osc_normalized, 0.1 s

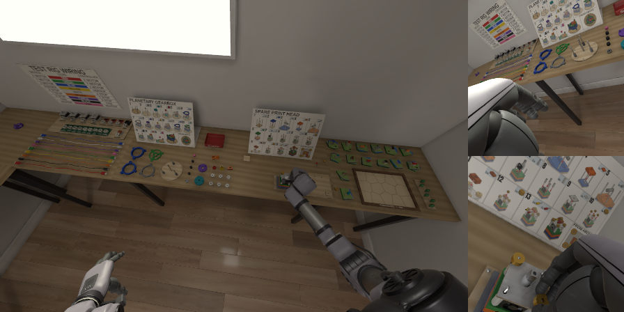R 404 -488 107, 1 1 -100, 68 -74 0, 10, tips 15 35 125, 22 61 125, 5 59 125, -12 43 56, -28 40 50. L 369 320 271, 0 0 -100, -100 0 0, 96, tips 15 12 123, 26 -105 124, 5 -106 125, -16 -106 122, -40 -102 103. Base. Head -28 58. Camera 221 -32 961, 47 -25 -85, -47 -88 0

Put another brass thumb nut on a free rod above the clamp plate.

[0.001, -0.002, -0.001, 0.000, 0.000, -0.320, 1.00, 0.000, 0.007, -0.004, 0.000, 0.000, 0.000, 0.000, 0.000, 0.000, 0.000, 0.000, 0.000, 0.000, 0.000, 0.000, 0.000, 0.000, 0.000, 0.000, 0.000, 0.000, -1.00, 0.000, 0.000, 0.000, 0.000, 0.000, 0.000, 0.000, 0.000, 0.000, 0.000, 0.000, 0.000, 0.000, 0.000, 0.000, 0.000, 0.000, 0.000, 0.000, 0.000]
